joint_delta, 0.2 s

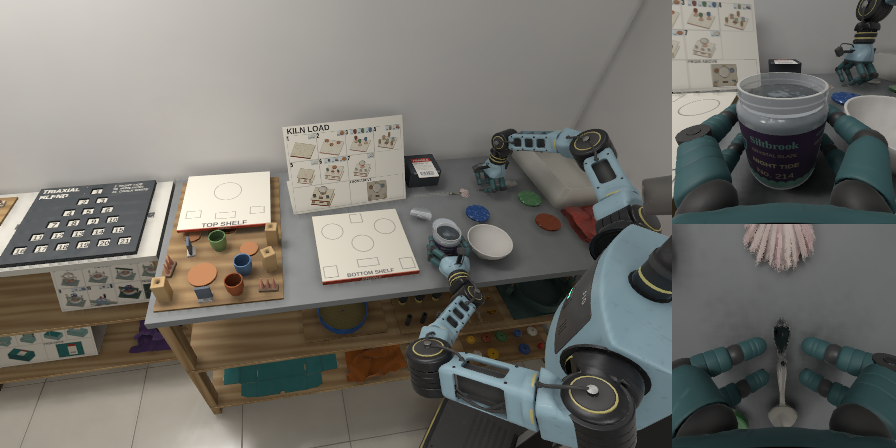R joints -65 113 23 56 -54 62 -166, 426 -628 0, -1 0 -100, 77 -64 -1, 30, tips 19 -23 109, 19 23 109, -19 23 109, -19 -23 109. L joints 61 6 -109 91 -45 -43 -157, 435 -224 52, 59 -80 -9, -80 -59 0, 77, tips 19 45 131, 19 -48 131, -19 -48 131, -19 45 131. Torso joints 689. Base. Camera 302 613 918, 38 -58 -72, -83 -56 2

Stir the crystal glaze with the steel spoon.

R493530441490573466474501t500500500i500500500m500500500r500500500 L499499500498499500501485t500475497i500539493m500539493r500462493 B500500500
